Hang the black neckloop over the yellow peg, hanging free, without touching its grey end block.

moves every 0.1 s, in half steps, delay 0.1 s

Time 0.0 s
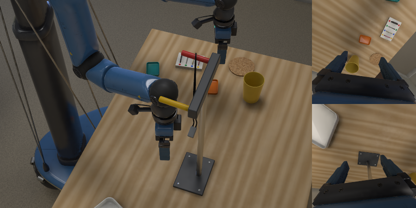C550 R493797455500600500504500600094e436763506 L541797549500600500504500600094e475749593

hold
B496501500
B487503500
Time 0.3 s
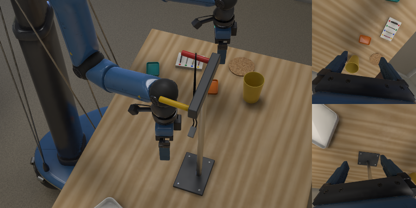C550 R493797455500600500504500600094e436763506 L541797549500600500504500600094e475749593

B474507500
B462510500
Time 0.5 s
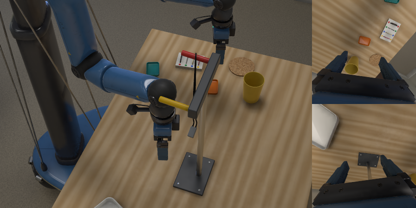C550 R491798456499600500504500600094e434763506 L538798550499600500504500600094e472749593

B452512500
B445514500
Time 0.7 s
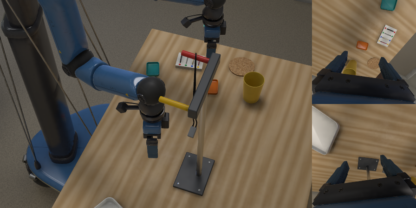C550 R482798459499600500504500600094e426763509 L529798553499600500504500600094e465749596

B441515500
B441515500
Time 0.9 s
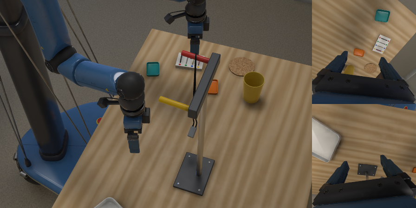C550 R468797463500600500504500600094e414763512 L515797557500600500504500600094e453749599

B443515500
B448514500
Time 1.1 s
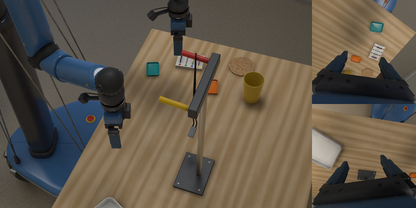C550 R454797467500600500504500600094e401763516 L502797561500600500504500600094e439749603

B455512500
B465509501
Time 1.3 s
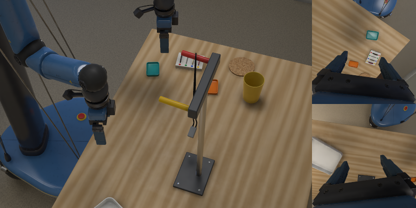C550 R444797470500600500504500600094e389763520 L491797564500600500504500600094e428749607

B476506501
B489503500
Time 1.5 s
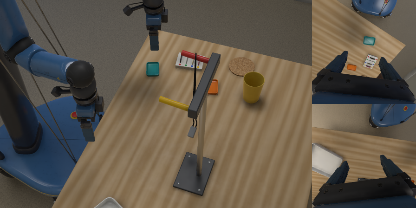C550 R436796473500600500504500600094e381763523 L484796567500600500504500600094e420749610

hold
hold
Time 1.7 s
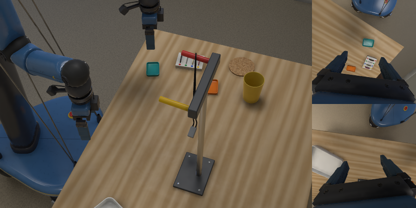C550 R434796473500600500504500600094e378763523 L482796567501600500504500600094e417749611

hold
hold
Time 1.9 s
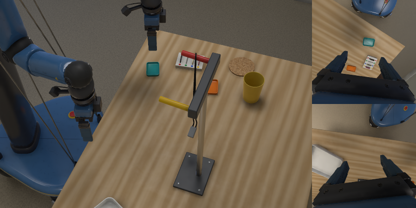C550 R436797473500600500504500600094e379763523 L484797567500600500504500600094e417749611

hold
hold
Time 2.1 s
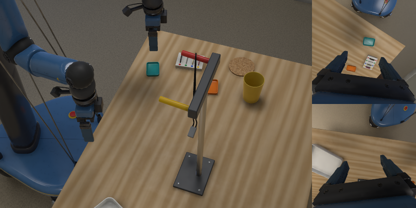C550 R436797473500600500504500600094e379763523 L484797567500600500504500600094e417749610

hold
hold
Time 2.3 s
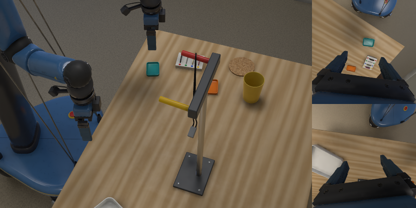C550 R435797473500600500504500600094e379763523 L483797567500600500504500600094e417749611

hold
R508492503499502494500
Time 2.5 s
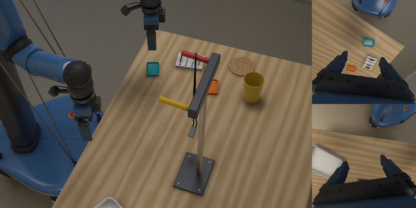C550 R435797473500600500504500600094e379763523 L483797567500600500504500600094e417749611

R515480506496502486494
R523468509495504476500
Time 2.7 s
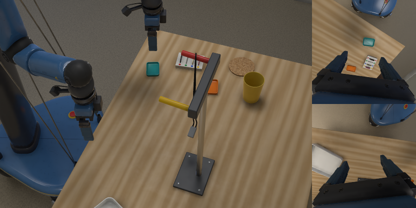C550 R437796473503600500505500600094e378763524 L484797567500600500504500600094e417749610

R534458512494506470489
R540454513494506467500
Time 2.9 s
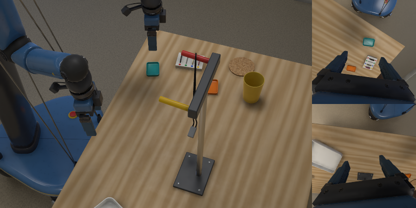C550 R441791475516599497507502600083e376763526 L483797567500600500504500600094e417749610

R542452515492506465496
R542452513492506465500
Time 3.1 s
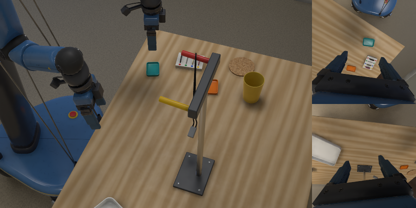C550 R444787476525597494509503600079e375763526 L483797567500600500504500600094e417749610

R540452513494506465495
R540450515493506463500
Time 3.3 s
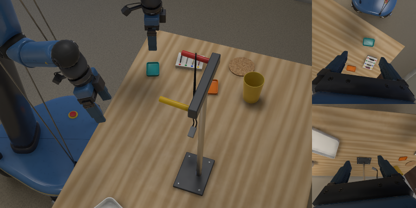C550 R449781477538592491512505599074e373763529 L483797567500600500504500600094e417749610

R540448515493506463495 L498498500
R538448513494506465500
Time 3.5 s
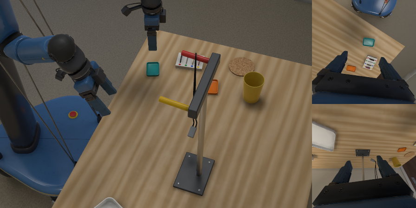C550 R454776479550586487515506599069e370763531 L483797567500600500504500600094e417749610

R538448513492506465495
R540448513492506465500
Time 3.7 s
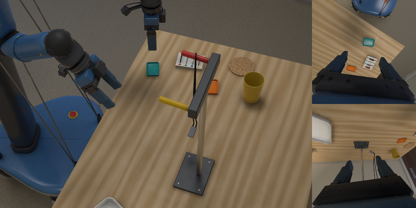C550 R458770481560578484518506598064e368763533 L483797567500600500504500600094e417749610

R540446513494506465494
R538448513494506465500
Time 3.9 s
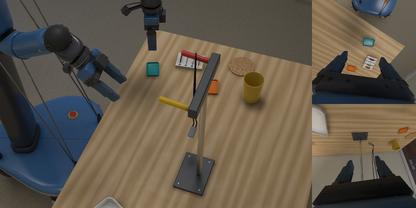C550 R462764482570569480522506597058e365763534 L483797567500600500504500600094e417749610

R536446514491506463494
R536446514491506463500
